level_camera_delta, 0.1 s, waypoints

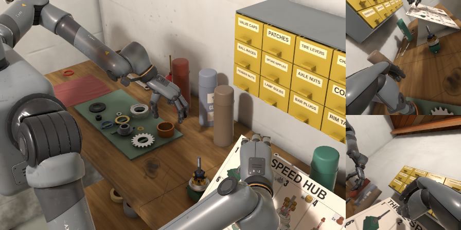R 150 648 815, 16 56 81, 8 -83 55, 12, tips 17 32 124, 25 61 124, 6 61 124, -14 61 121. L -52 770 1183, 1 100 1, -95 1 31, 67, tips 17 -5 124, 27 -89 125, 6 -89 125, -13 -40 67. Base. Camera 1780, -3 54 84, 100 5 0

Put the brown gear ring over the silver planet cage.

R500501500500500500500t500500500i500500500m500499500r500500500 L485540545500502500501t500501500i500500500m500500500r500500499 B500500500
